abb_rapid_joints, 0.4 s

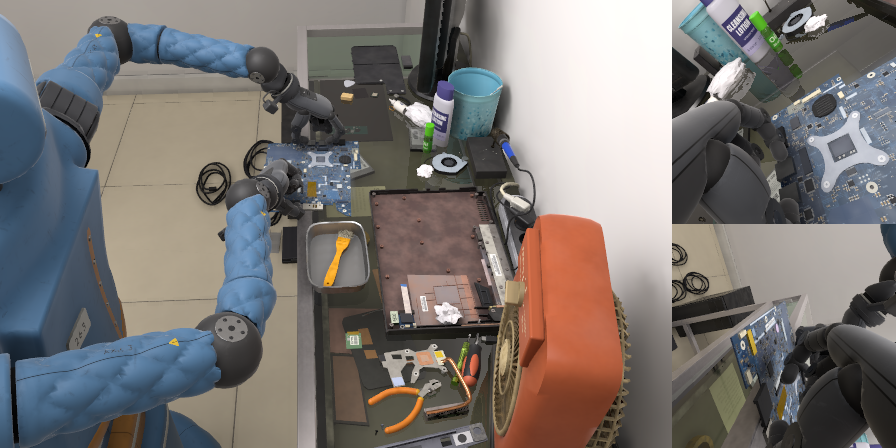R joints 83 -19 -93 74 34 -36 1, 459 338 19, 57 30 -77, -23 95 20, 20, tips 17 21 108, 26 72 109, 6 44 75, -13 40 67. L joints -29 84 32 106 66 -49 28, 504 537 4, 0 0 -100, -99 -14 0, 21, tips 16 -20 108, 26 -71 109, 6 -44 66, -13 -42 59. Torso joints 230. Camera 500 -556 823, 3 71 -70, 100 -5 0
T_ROB_R: MoveAbsJ [83.2,-18.9,-93.0,74.0,34.4,-36.3,0.6], vmax, fine, tool0;
T_ROB_R: g_MoveTo 20.1;
T_ROB_R: Set_thumb [17.1,21.3,107.8];
T_ROB_R: Set_index [26.2,71.7,108.6];
T_ROB_R: Set_middle [5.6,44.0,75.3];
T_ROB_R: Set_ring [-13.1,40.2,66.7];
T_ROB_L: MoveAbsJ [-29.3,83.7,32.1,106.0,66.3,-48.5,28.0], vmax, fine, tool0;
T_ROB_L: g_MoveTo 21.1;
T_ROB_L: Set_thumb [16.2,-19.9,108.1];
T_ROB_L: Set_index [26.1,-70.8,109.3];
T_ROB_L: Set_middle [5.6,-44.1,66.1];
T_ROB_L: Set_ring [-13.5,-42.2,58.6];
Set_torso [229.6];

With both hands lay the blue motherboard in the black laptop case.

T_ROB_R: MoveAbsJ [80.4,-19.1,-92.6,73.0,32.2,-36.2,-0.3], vmax, fine, tool0;
T_ROB_R: g_MoveTo 20.4;
T_ROB_R: Set_thumb [17.7,20.7,107.0];
T_ROB_R: Set_index [26.7,71.8,108.6];
T_ROB_R: Set_middle [5.6,44.0,75.4];
T_ROB_R: Set_ring [-13.1,40.2,67.1];
T_ROB_L: MoveAbsJ [-29.4,83.8,31.9,106.0,66.2,-48.4,28.1], vmax, fine, tool0;
T_ROB_L: g_MoveTo 6.0;
T_ROB_L: Set_thumb [19.2,-36.9,102.1];
T_ROB_L: Set_index [25.1,-52.8,101.3];
T_ROB_L: Set_middle [5.6,-44.8,65.4];
T_ROB_L: Set_ring [-13.3,-42.2,58.7];
